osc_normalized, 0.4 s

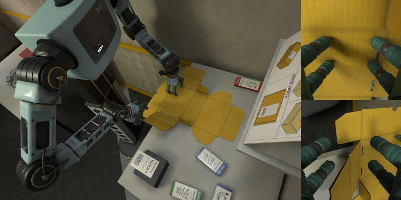R 180 -92 95, 11 46 -88, 24 85 47, 48, tips 18 -32 131, 19 32 131, -19 32 131, -19 -31 131. L 302 131 17, 0 0 -100, 27 96 0, 49, tips 19 33 131, 19 -33 131, -19 -32 131, -19 32 131. Base. Camera 515 -429 854, -34 46 -82, 93 29 -22

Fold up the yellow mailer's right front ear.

[0.039, 0.117, -0.253, -0.029, -0.100, -0.056, 0.15, 0.000, 0.000, 0.000, 0.000, 0.000, 0.000, 0.000, 0.000, 0.000, 0.000, 0.000, 0.000, -0.001, 0.002, 0.000, 0.000, 0.000, 0.000, 0.39, 0.000, 0.000, 0.000, 0.000, 0.000, 0.000, 0.000, 0.000, 0.000, 0.000, 0.000, 0.000, 0.000, 0.000, 0.000]
